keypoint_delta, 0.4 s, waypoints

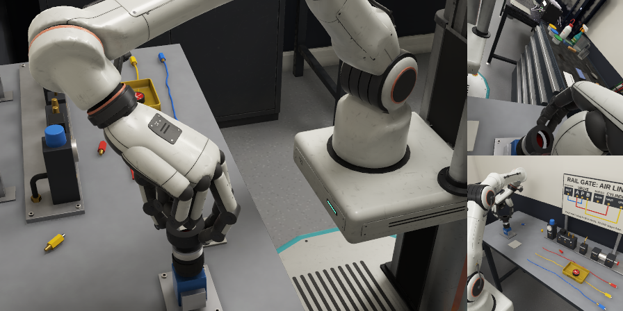R -67 633 718, 0 100 0, 96 0 -28, 46, tips 22 32 177, 34 98 178, 9 100 178, -14 61 79, -31 59 72. Camera 786, 0 59 81, 100 0 0

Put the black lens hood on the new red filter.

R501510501516500495486500504t502516497i499491498m500493498r500500500l501499500
